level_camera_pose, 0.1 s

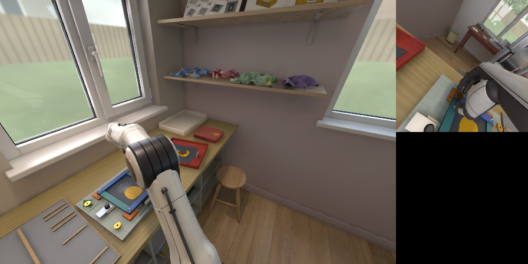R -222 589 545, 0 100 0, 90 0 -44, 35, tips 20 38 176, 33 95 178, 8 95 178, -14 57 86, -31 56 79. Base. Camera 1452, 0 49 87, 100 0 0
R445647386500600500590500456035t500500500i500500500m500500500r500500500l500500500 B500500500

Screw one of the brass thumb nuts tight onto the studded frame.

R445647386500600500590500456037t501499500m500501500r500500506l500500502
